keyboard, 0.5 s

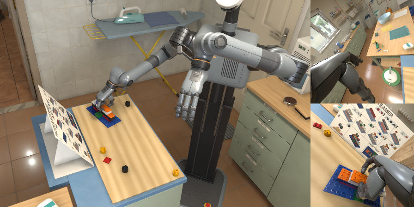R -231 1113 1354, 4 100 2, -85 5 -53, 14, tips 17 24 109, 26 65 109, 6 45 64, -14 42 57. L 141 653 826, 0 100 0, 35 0 94, 96, tips 17 13 122, 29 -106 123, 6 -107 125, -18 -107 121. Camera 1191, 3 62 79, 100 -5 0

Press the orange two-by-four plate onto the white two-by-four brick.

R> f13 x14
